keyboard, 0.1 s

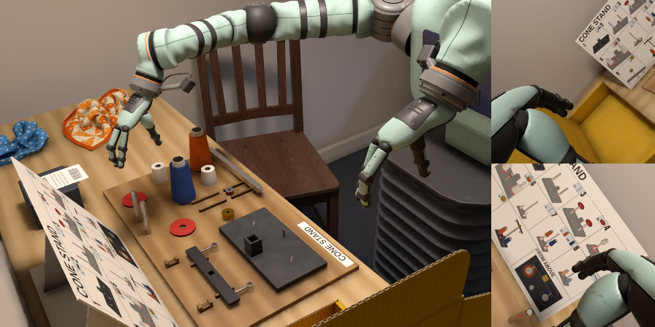R -247 531 887, 0 100 0, -67 0 -74, 81, tips 13 -10 103, 20 89 104, 6 90 105. L 161 388 538, 0 100 0, 89 0 46, 81, tips 13 10 103, 18 -89 104, 3 -90 105. Base. Camera 747, -3 54 84, 100 6 0

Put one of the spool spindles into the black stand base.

R> a2 f12 s2 thumb 0 4 1 index 0 -7 1 middle 0 -4 0
